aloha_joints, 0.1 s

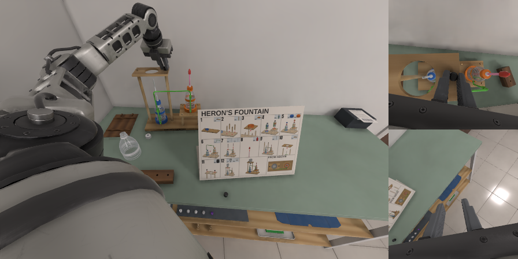R joints 70 77 -44 127 77 -90 45, 430 -319 381, 57 0 -82, 0 -100 0, 31. L joints 66 79 -44 74 67 -85 23, 469 623 343, 39 26 -88, 54 -84 0, 15. Torso joints 472. Base. Head 45 43. Camera 98 58 570, 51 51 -69, 71 -71 0
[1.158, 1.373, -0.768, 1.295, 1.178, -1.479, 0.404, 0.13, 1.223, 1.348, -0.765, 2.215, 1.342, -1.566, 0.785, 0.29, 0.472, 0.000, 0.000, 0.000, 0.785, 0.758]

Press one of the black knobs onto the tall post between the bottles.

[1.130, 1.375, -0.777, 1.289, 1.187, -1.450, 0.406, 0.00, 1.227, 1.337, -0.767, 2.211, 1.337, -1.576, 0.788, 0.29, 0.471, 0.000, 0.000, 0.000, 0.783, 0.758]
